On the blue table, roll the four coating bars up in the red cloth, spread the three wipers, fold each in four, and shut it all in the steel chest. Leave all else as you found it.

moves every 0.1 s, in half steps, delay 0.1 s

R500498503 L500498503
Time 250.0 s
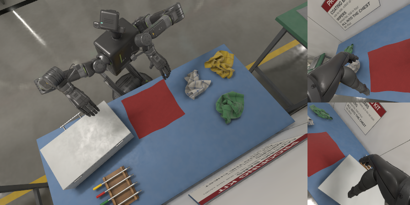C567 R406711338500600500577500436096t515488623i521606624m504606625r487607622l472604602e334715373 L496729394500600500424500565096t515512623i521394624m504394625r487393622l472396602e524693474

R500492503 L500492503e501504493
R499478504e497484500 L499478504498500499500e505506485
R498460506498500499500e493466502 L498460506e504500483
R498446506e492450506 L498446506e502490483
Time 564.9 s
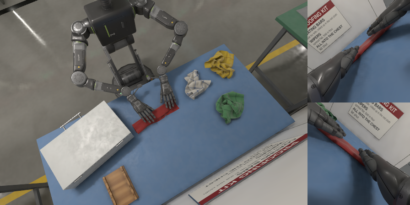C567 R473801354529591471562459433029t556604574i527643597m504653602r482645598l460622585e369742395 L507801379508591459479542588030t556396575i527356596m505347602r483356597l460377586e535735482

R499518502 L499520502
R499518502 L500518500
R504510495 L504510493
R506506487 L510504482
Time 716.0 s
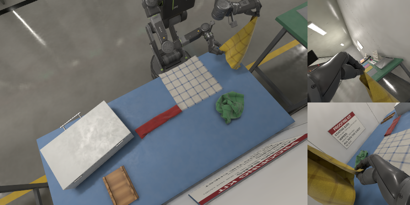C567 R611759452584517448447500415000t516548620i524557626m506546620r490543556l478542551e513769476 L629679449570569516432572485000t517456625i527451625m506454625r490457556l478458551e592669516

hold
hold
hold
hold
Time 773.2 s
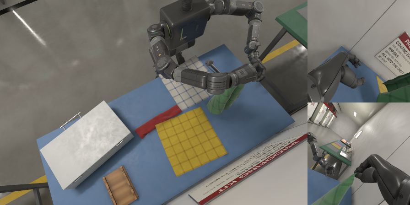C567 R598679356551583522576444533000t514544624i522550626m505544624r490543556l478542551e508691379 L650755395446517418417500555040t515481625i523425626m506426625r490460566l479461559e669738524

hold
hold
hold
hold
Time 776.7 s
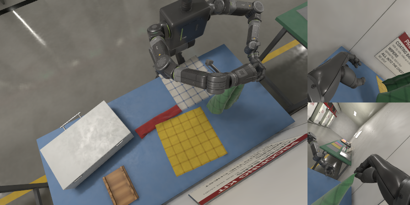C567 R598679356551583522576444533000t514544624i522550626m505544624r490543556l478542551e508691379 L649755394444517419418500557040t515480625i523426626m506426625r490460566l479461559e669739523

L474508454497520503500t500498500i500503500r500501500e494536455
L477508453496518502500t500495499i500503499r500500499e495530454
L475506455496518502500t500501500i500501500m500501500r500500501e495522451
L477504456497520503500r500499500
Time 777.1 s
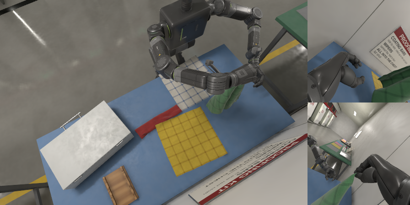C567 R598679355551583522576444533000t514544624i522550626m505544624r490543556l478542551e508691379 L644757385433514427426500567032t515476624i523430625m506428625r490460566l479461559e667745513

L474506457497520503500i500499500
L475508455497518503500
L475508455496518505500
L478504458497518503500e496496444
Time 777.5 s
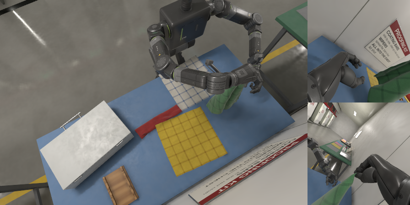C567 R598679356551583522576444533000t514544624i522550626m505544624r490543556l478542551e508691379 L639759376423510437436499577034t515477624i523429625m506428625r490459566l479461559e666747502

L485502474497512500500e500490460
L494498492r500501500
L496500502500500500500
L497496503
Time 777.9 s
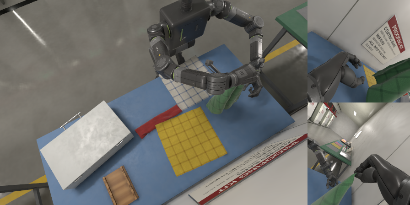C567 R598679356551583522576444533000t514544624i522550626m505544624r490543556l478542551e508691379 L637760372420509441441500580034t515477624i523429625m506428625r490460566l479461559e666746497

hold
hold
hold
L500498500
hold
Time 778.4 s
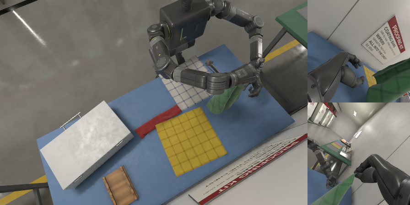C567 R598679356551583522576444533000t514544624i522550626m505544624r490543556l478542551e508691379 L637760372420509441440500580034t515477624i523429625m506428625r490460566l479461559e666746497

hold
hold
L484496491500498500500t500499500
L468494483500494500500t501494500i500502500m500502500r500499499l500500499
L457492476500492500500t500499500i501500500m500501500r500499500l500499500
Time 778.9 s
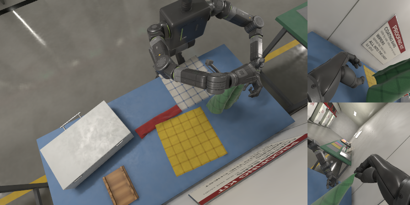C567 R598679356551583522576444533000t514544624i522550626m505544624r490543556l478542551e508691379 L635759371421509440440500580033t515477624i523429625m506429625r490460566l479461559e666747496

L458492475500492500500t500495499i500503500m500503500r500500499l500500499
L460492476500492500500t500503500i500500501m500500501r500500501l500500501
L459492478500492500500
L459492478500492500500i500499500m500499500
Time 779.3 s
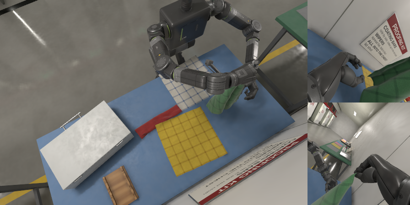C567 R598679356551583522576444533000t514544624i522550626m505544624r490543556l478542551e508691379 L627758366424509435435500576029t515474624i524430626m506430626r490460566l479461559e662752491

L461492477500494500500t500499501i500502500m500502500
L466494478500496500500t500496500i500504499m500503499r500500499l500500499
L473498479t500499500i500502500m500501500l501500500
L477500480
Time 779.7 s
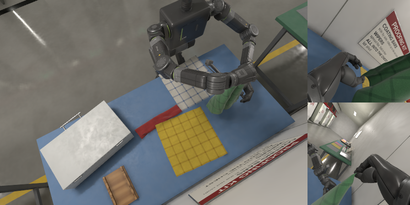C567 R598679356551583522576444533000t514544624i522550626m505544624r490543556l478542551e508691379 L620757361427509433432499574027t515474624i524432625m506432625r490460566l479461559e658756486

L479502482t500501500i500499500
L476500482
L476500482
L476500482
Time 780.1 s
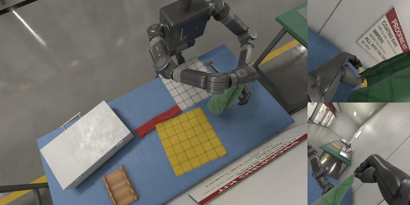C567 R598679356551583522576444533000t514544624i522550626m505544624r490543556l478542551e508691379 L616758356427509433432499574028t515475624i524432625m506431625r490460566l479461559e655757481

L477500483e488502477
L485500490e493498483
hold
hold
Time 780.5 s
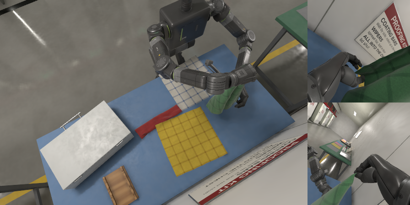C567 R598679355551583522576444533000t514544624i522550626m505544624r490543556l478542551e508691379 L612759353427509433432499574028t515475624i524432625m506431625r490460566l479461559e654758478

Lt500497500i500503500m500503500
Lt500495500i500505500m500505500
Li500505500m500505500
Lt500496500i500505500m500505500
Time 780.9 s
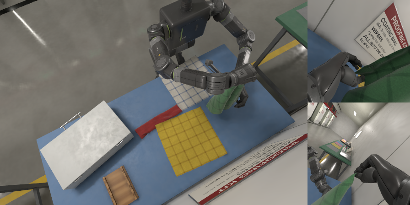C567 R598679356551583522576444533000t514544624i522550626m505544624r490543556l478542551e508691379 L612758353427509433432499574021t515471624i524435625m506435625r490460566l479461559e654758478

Lt500496500i500505500m500505500
Li500505500m500505500
Lt500496500i500505500m500505500
Lt500496500i500505500m500505500
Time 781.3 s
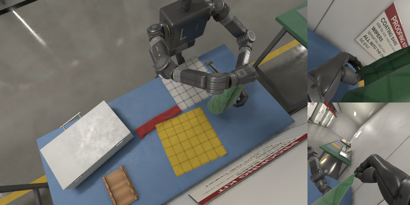C567 R598679355551583522576444533000t514544624i522550626m505544624r490543556l478542551e508691379 L612758353427509433432499574011t515467624i524441626m506441626r490460566l479461559e654758478

Lt499496500i500505500m500506500
Lt499496500i500506500m500506500
Lt500496500i500506500m500506500
Lt500495500i500506499m500506500
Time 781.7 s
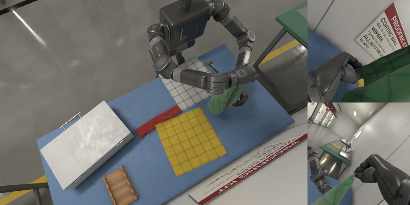C567 R598679355551583522576444533000t514544624i522550626m505544624r490543556l478542551e508691379 L612758353427509433432499574000t515462624i524448626m506448626r490460566l479461559e654758478

Lt500494500i499505498m500505499
Lt500496499i499503499m500503498
Lt501485495i498507497m499509495r500500499l500500499
Lt503475489i496512495m498514492r500500497l500500497
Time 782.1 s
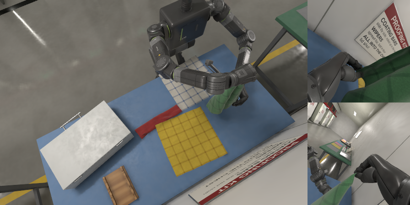C567 R598679356551583522576444533000t514544624i522550626m505544624r490543556l478542551e508691379 L612758353427509433432499574000t515463626i524450625m507449627r490460566l479461559e654758478

Lt504468485i495515493m498517490
Lr500500497l500500497
Lr500500497
Ll501499498
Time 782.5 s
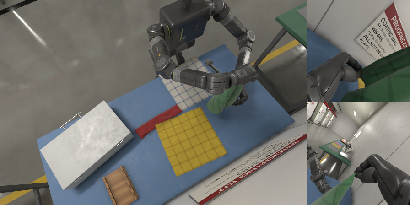C567 R598679356551583522576444533000t514544624i522550626m505544624r490543556l478542551e508691379 L612758353427509433432499574000t515460625i522451625m506454625r491460562l479461556e654758478

Li497516493r499500497l501499498
Ll500499498
Lr500499497l500500498
Ll500500498
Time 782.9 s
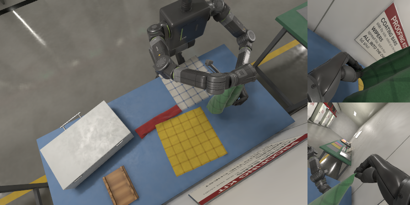C567 R598679355551583522576444533000t514544624i522550626m505544624r490543556l478542551e508691379 L612758353427509433432499574000t516460625i524452625m505454625r490460559l479460553e654758478

Li495514494r500499498l500499498
Lr499499499
Lr499499499
Lm499511493r500499499
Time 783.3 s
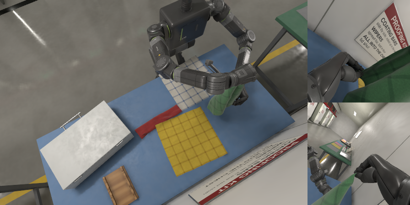C567 R598679355551583522576444533000t514544624i522550626m505544624r490543556l478542551e508691379 L612758353427509433432499574000t516460625i525453625m505455624r490458557l478459551e654758478

Lr500498499l500499500
Li494513494
hold
hold
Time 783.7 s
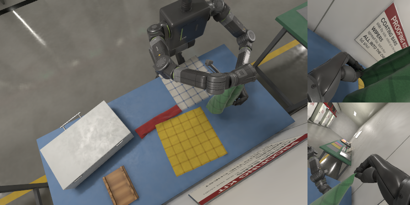C567 R598679355551583522576444533000t514544624i522550626m505544624r490543556l478542551e508691379 L612758353427509433432499574000t516460625i526453625m506455624r490457556l478458551e654758478

hold
hold
L500496503
hold
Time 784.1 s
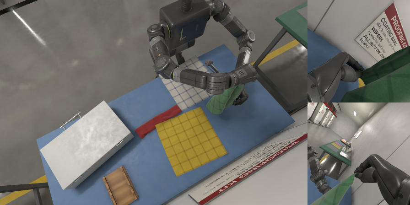C567 R598679355551583522576444533000t514544624i522550626m505544624r490543556l478542551e508691379 L612758353427509433432499574000t517460625i526453625m506455624r490457556l478458551e654758478

hold
hold
hold
hold
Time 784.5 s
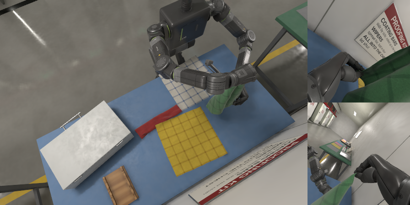C567 R598679356551583522576444533000t514544624i522550626m505544624r490543556l478542551e508691379 L612758354427509433432499574000t517460625i526453625m506455624r490457556l478458551e654757478

hold
hold
R496500502501508498500 L518490513501498490500
R493504499500518497500 L537480524501496480500
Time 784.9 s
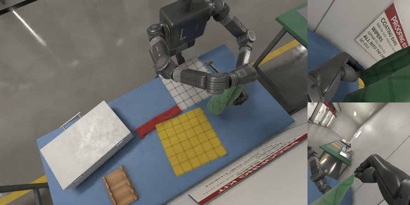C567 R598679355552583522577444531000t514544624i522550626m505544624r490543556l478542551e506692379 L613758354427511432432501573000t517460625i526453625m506455624r490457556l478458551e655757479

R489508498500522494500 L548474531502496473500
R490506499500522494500 L543474529504496474500
R491506498501524496500e449508495 L545474528504496474500
R493506496500524497500 L543472527504496474500
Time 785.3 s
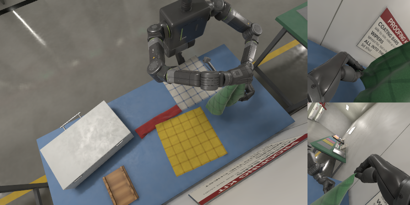C567 R596681354557581513579442518000t515544624i522550626m505544624r490543556l478542551e495696377 L623754360433525430431512571000t516460624i526453625m506455624r490457556l478458551e663746485

R491506498500522497500 L542468525504496474500
R491506498500522494500 L539466526502494476500
R491506498500524494500 L537466524501496474500
R491506498500524497500 L534464524502496473500e520440523
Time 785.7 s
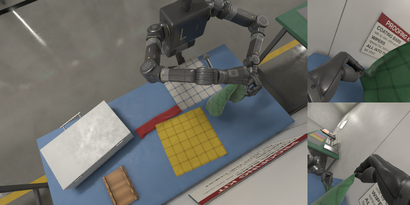C567 R595682353561579503579439505000t515544624i522551626m505544624r490543556l478542551e486697377 L632748365441538429432523569000t516460624i526453625m506455624r490457556l478458551e669735490

R491506498500524497500 L533462523504496474500e519436521
R491506498498522496500 L533460523504496474500e514440520
R491506498500522494500 L530462523504496474500e512448523
R493506499501524496500 L527458521502496476500e509450521
